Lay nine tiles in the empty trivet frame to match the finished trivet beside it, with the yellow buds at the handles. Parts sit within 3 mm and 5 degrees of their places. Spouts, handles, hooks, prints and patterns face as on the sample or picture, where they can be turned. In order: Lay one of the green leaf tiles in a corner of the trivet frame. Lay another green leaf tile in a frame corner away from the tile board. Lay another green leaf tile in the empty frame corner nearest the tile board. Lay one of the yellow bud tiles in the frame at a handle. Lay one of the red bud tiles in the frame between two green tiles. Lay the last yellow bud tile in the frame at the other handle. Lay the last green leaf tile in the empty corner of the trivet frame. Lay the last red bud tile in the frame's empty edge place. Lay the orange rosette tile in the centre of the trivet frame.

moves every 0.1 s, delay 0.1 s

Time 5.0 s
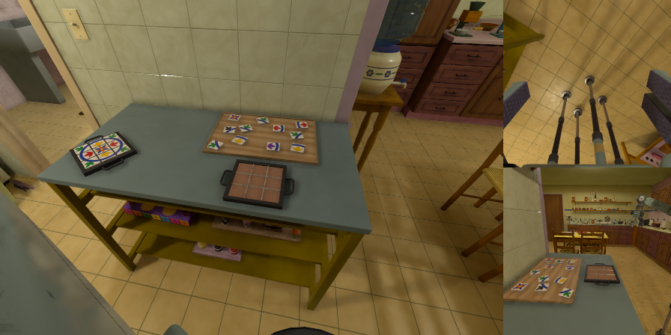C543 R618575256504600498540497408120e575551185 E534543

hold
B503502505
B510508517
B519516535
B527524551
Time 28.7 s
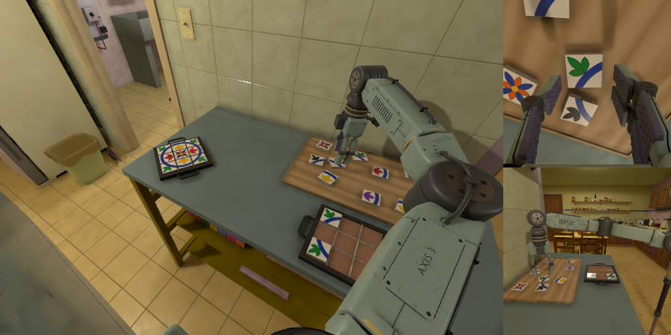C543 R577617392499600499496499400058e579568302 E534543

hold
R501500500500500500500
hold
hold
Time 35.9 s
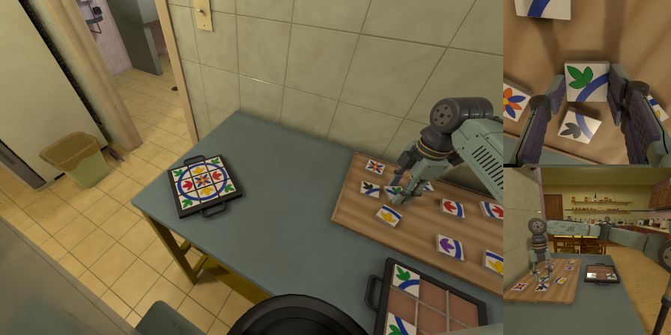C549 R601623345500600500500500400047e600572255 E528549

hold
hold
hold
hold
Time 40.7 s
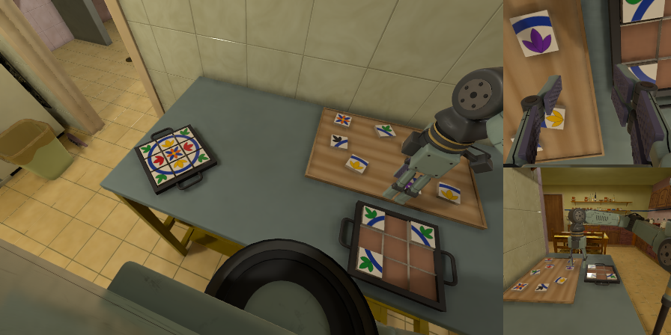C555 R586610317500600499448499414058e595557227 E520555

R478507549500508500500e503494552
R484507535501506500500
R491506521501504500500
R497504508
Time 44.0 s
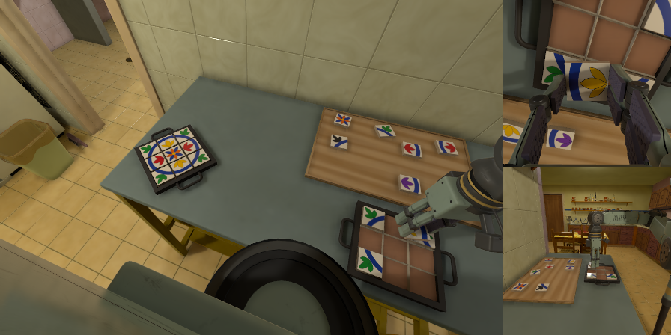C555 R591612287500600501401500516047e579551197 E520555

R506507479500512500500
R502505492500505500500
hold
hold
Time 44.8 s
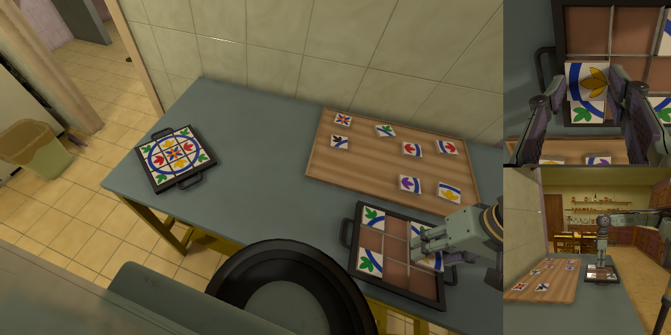C555 R594615276500600500407500537047e573552188 E520555

R500508501
R500506500
R500505500500500500511
hold
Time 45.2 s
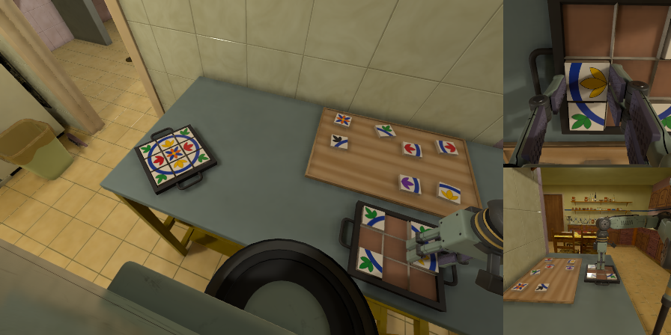C555 R594619276500600500407500536047e574554188 E520555

hold
R500500500
hold
hold
R500493500e498492501
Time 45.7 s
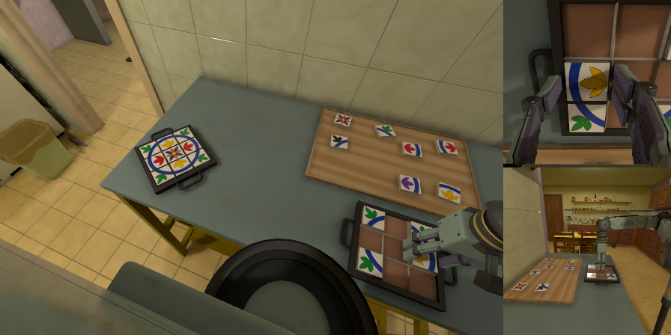C555 R594620276500600500407500536058e574555188 E520555

R501485501e498489502
R503480505
R507481511
R517483525500498500500
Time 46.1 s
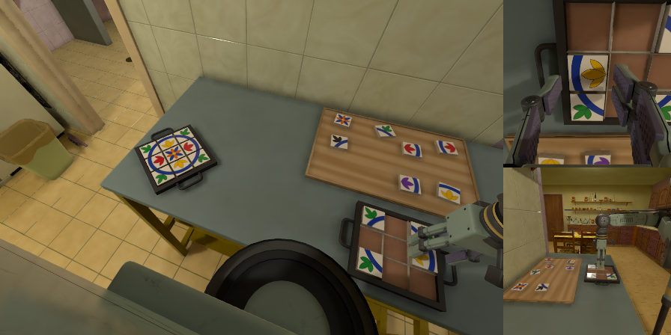C555 R595614278500600500407500536058e574552189 E520555

R526488537499497500500e526493538
R533493548500497500500e531496549
R534497551500497500500e529499552
R535498552500496499500e527504553
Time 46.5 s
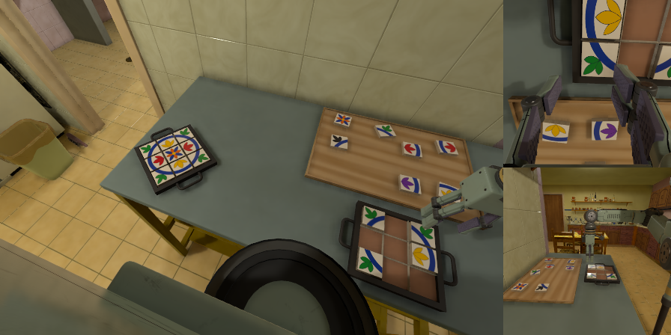C555 R606610293499600500405499533058e583549203 E520555

R535500553500496499500e523504555
R535501552501497499500e519505555
R536501553501497499500e515505557
R536501551500496499500e511507558
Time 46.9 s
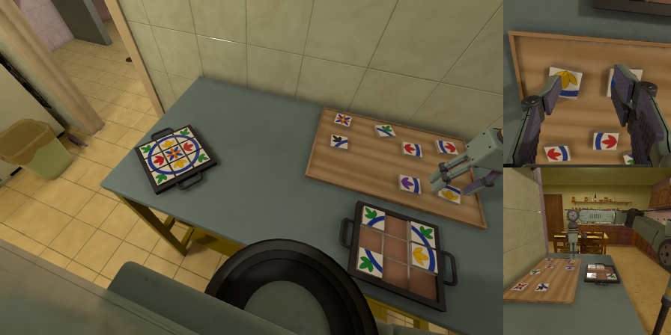C555 R618609312499600500404499528058e593551226 E520555

R536501553500496499500e507508562
R536502553501496499500e503510564
R535503551501497498500e498511565
R534505548501497498500e493512568
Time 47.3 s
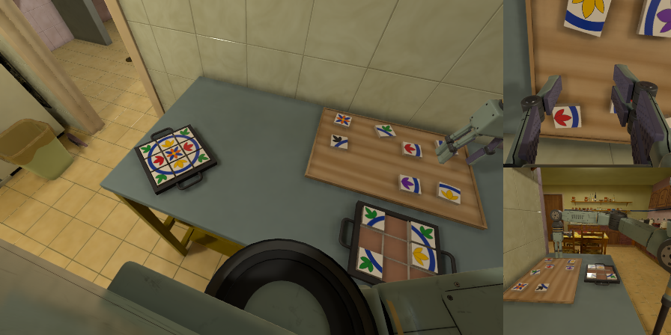C555 R635609336498600500403499522058e596554252 E520555

R531507545500497498500
R523508532
R514508519500499498500
R508505508
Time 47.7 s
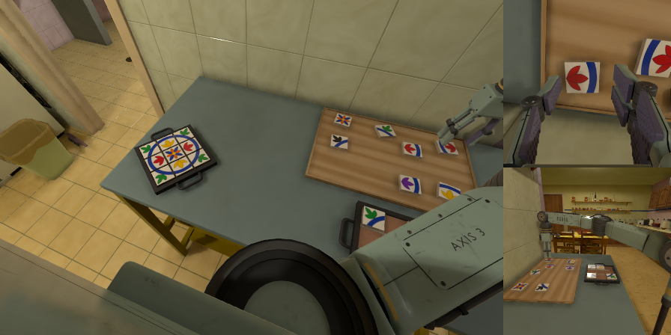C555 R645612352499600499402499519058e591560279 E520555

hold
hold
hold
R500509500
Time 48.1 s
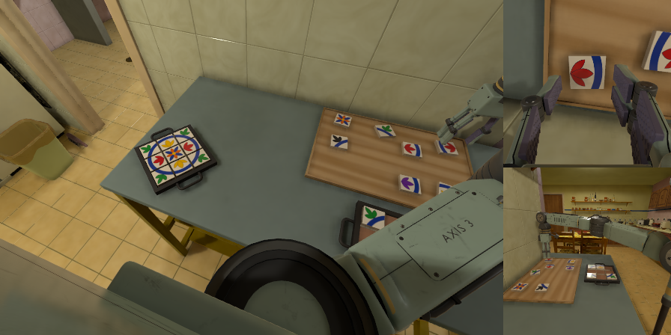C555 R646613353500600500402500519058e590561283 E520555

R500517499
R500520499
R500515500501499501479
R500509501
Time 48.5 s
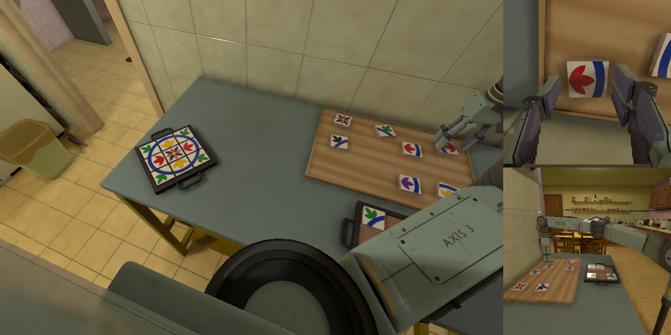C555 R646619353500600500402500519058e591563282 E520555

R501504500500500500500
hold
hold
hold
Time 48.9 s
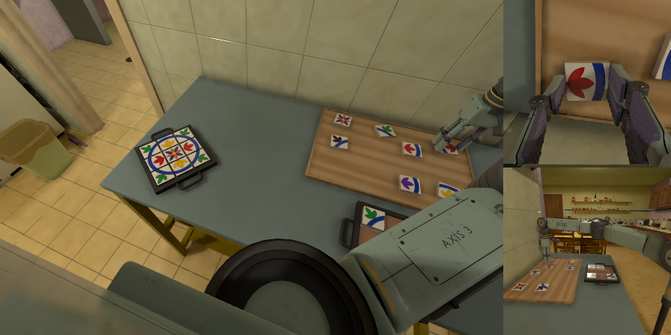C555 R647620353500600500402500518048e591565282 E520555

hold
R500494500
R499487499
R495482496500503500500
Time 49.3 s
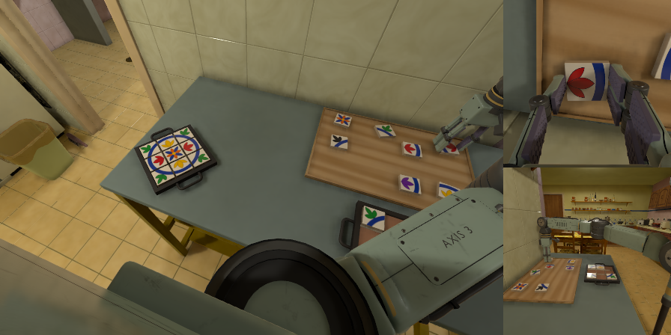C555 R646619353500600500402500518047e591565282 E520555

R490481490500508500500e506486480
R480485479500518500500e511482458
R470489468500527500500e513482443
R460493459500534501500e510483433
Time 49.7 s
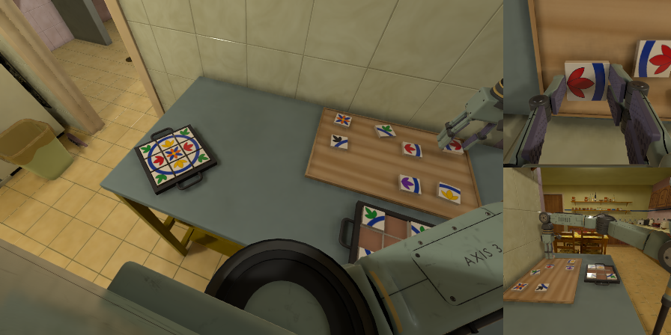C555 R641613347501600500406501535047e593559273 E520555

R455495455500537502500e504483433
R453498453500539502500e498482437
R452500451500541502500e493482439
R452500452500541501500e489482443
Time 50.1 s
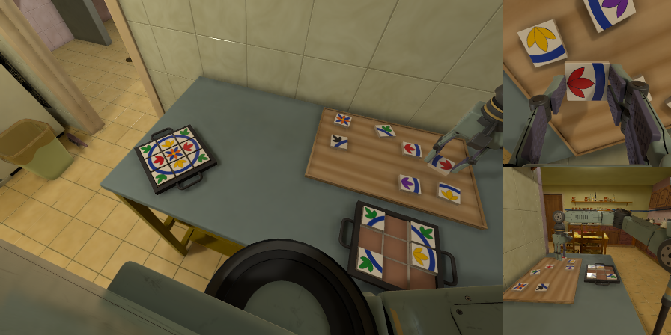C555 R625611332501600500431501572047e596552246 E520555

R452500453500540502500e489493446
R453501453500540502500e487498448
R453503452500540502500e484501449
R455504455499538501500e484506453
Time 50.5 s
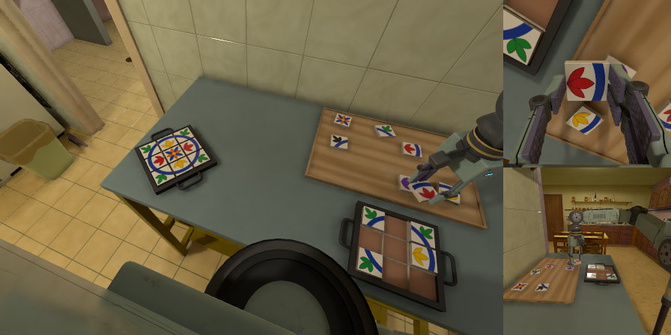C555 R603612310501600501488499599047e591547222 E520555

R457507457499536501500
R469507468500527501500
R481506481500517501500
R491504492500508502500
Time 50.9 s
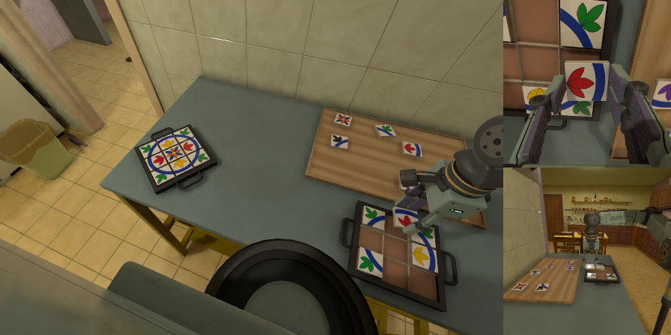C555 R589613295501600500529499596047e583548205 E520555

hold
hold
hold
R501505501500501499500
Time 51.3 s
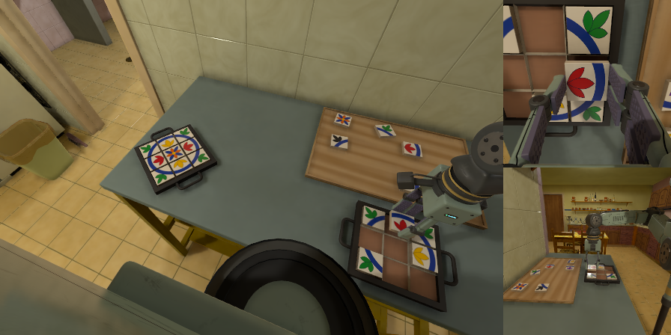C555 R587614293500600500536500593047e582548203 E520555

R501510501
R500511500
R500509500
R500506500
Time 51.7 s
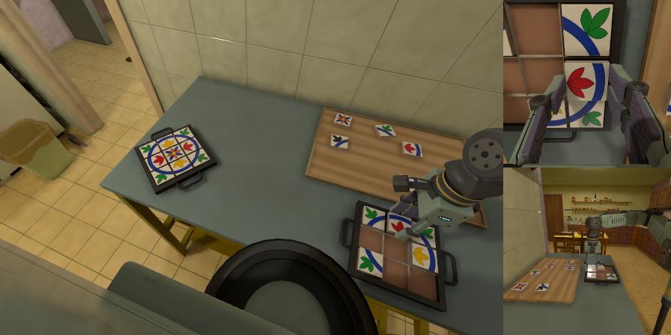C555 R587618293500600500537500593047e583549203 E520555

R500505500500500500511
R500503500
hold
hold
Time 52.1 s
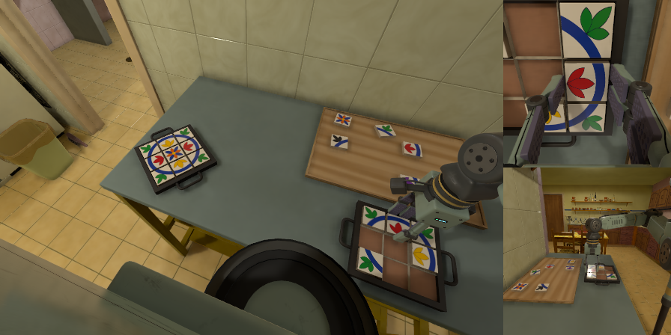C555 R587620293500600500537500593055e583550203 E520555

hold
hold
R500492500
R501485500e497490501
R504480502
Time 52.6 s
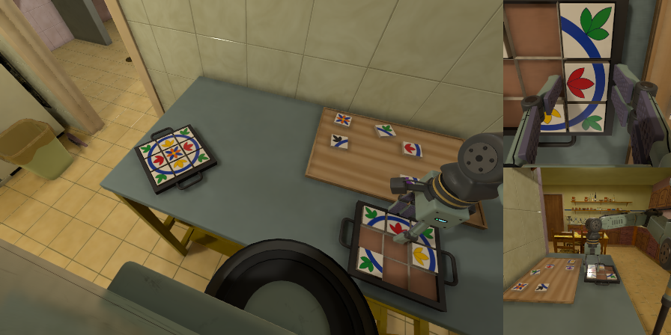C555 R587620293500600500537500593058e583550203 E520555

R510480505500501500500
R523484513500502500500
R536488519500503500500
R544493523499504500500
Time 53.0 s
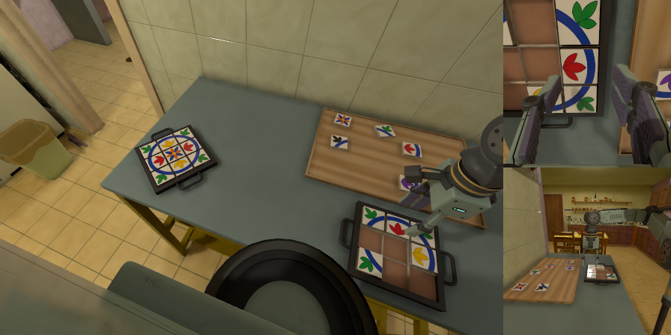C555 R592611296501600501538499592058e583547205 E520555

R548497525500504500500e514501531
R548500526500504500500
R549502526500504499500
R547505525500504499500
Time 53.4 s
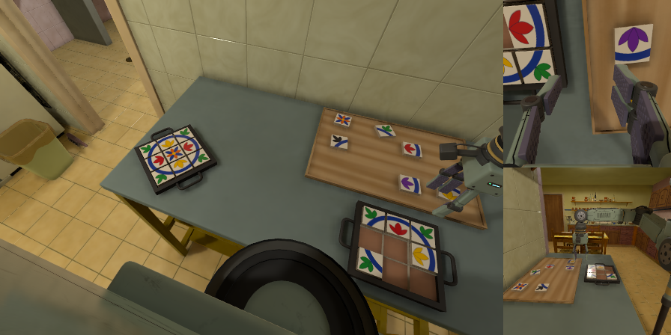C555 R610609305499600500543500590058e589547218 E520555

R542508522500504499500
R530508516500503499500
R517507509e503503512
R508504504
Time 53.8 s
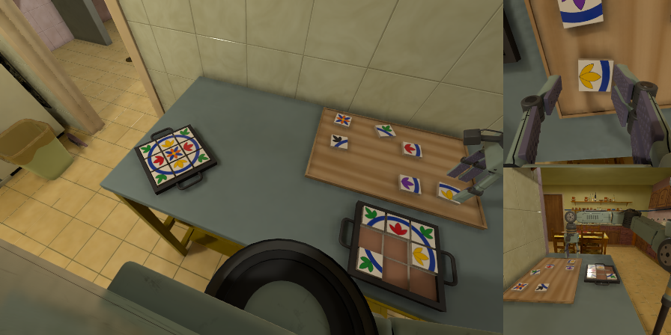C555 R627612314499600499548501588058e594552230 E520555

R503501501
hold
hold
R500509500
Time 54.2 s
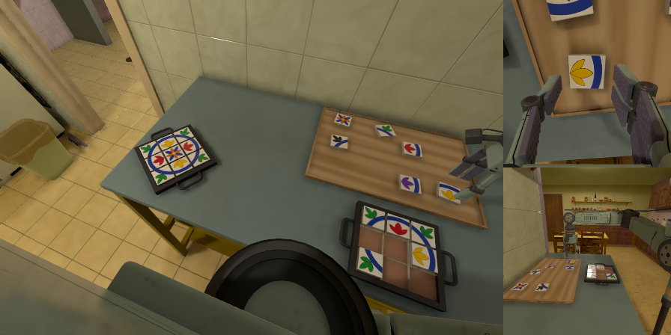C555 R629613315500600500548500588058e594552232 E520555

R500518500
R499520500
R499515500501500500479
R500509500
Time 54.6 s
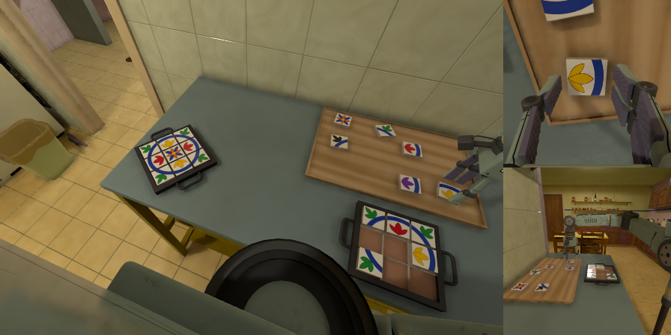C555 R628618315500600500548500588058e595555232 E520555

hold
R500501500
hold
hold
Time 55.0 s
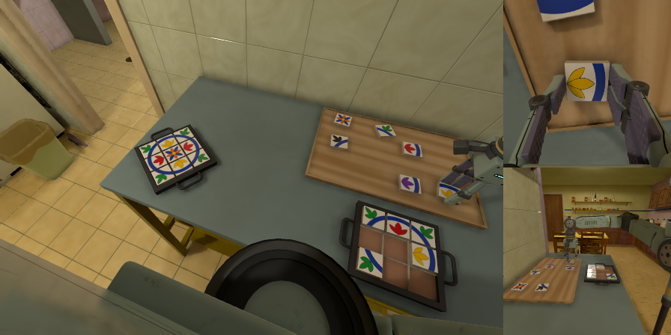C555 R629620315500600500548500588048e595556231 E520555

hold
hold
hold
R500494500
R499487500
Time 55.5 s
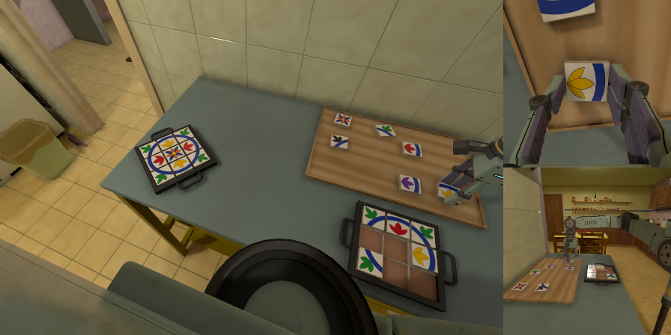C555 R628620315500600500548500588047e595556231 E520555

R495482498500496500500e497488498
R489482494499490500500
R474485486500479500500
R459489480500467500500
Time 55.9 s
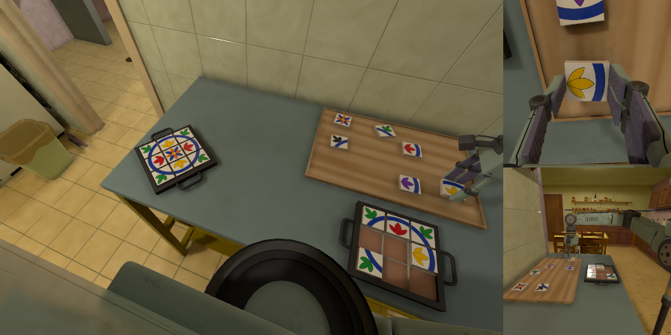C555 R625614314500600500539500592047e594553230 E520555

R450493475500459500500e489498464
R446496473499455501500e488500465
R445499472499455501500e488504466
R444501472499453501500e488508467
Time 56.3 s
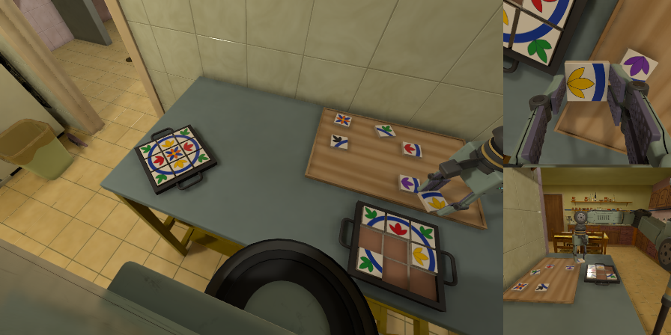C555 R605611304501600501483500599047e590551216 E520555

R444502472499453501500e488509469
R445504472499454501500
R447506474499456501500
R452508477499461501500
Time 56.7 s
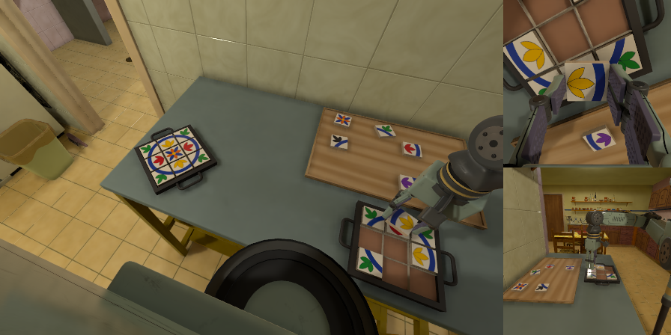C555 R582612292501600501426501568047e585555203 E520555

R465508483499471501500e494511485
R479507489500483501500
R491504496500493501500
R497502499500497501500
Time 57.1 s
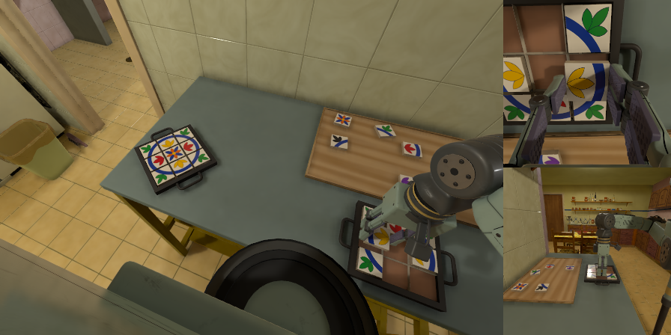C555 R570615286501600501407500538047e582560197 E520555

hold
hold
R500505500
R500509501
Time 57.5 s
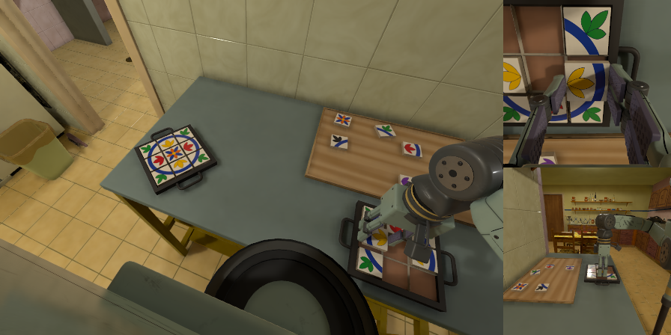C555 R570615286500600500407500537047e582561196 E520555

R500510501
R500509500
R500507500
R500505500500500500511
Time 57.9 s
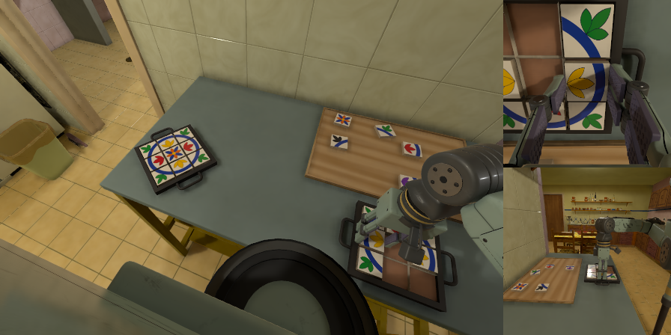C555 R570619286500600500407500537047e582563196 E520555

hold
hold
hold
hold
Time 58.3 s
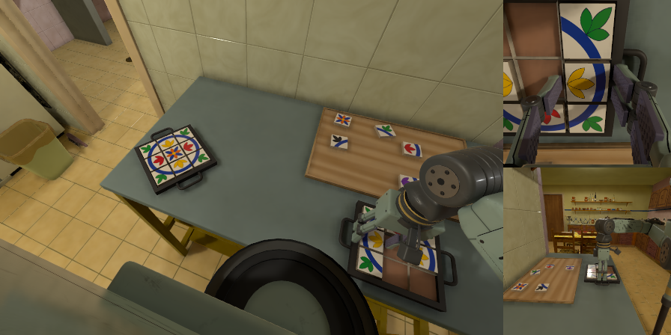C555 R570620286500600500407500537058e583563197 E520555

hold
R500493500
R500485501
R502480505500497500500
R505481512500492500500
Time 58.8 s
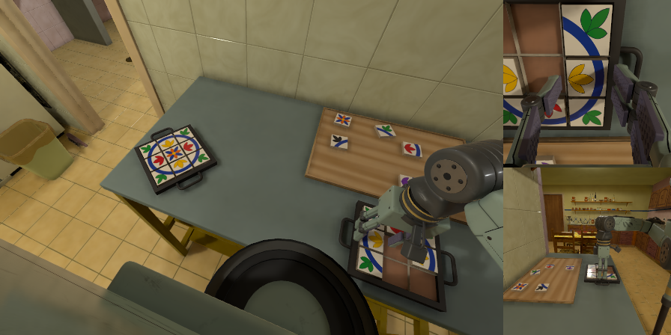C555 R570617286500600500407500537058e582562197 E520555

R513484527500481500500e516494530
R519489542500472500500e523497544
R523493552500465500500e525501553
R524496555500462499500e522503556
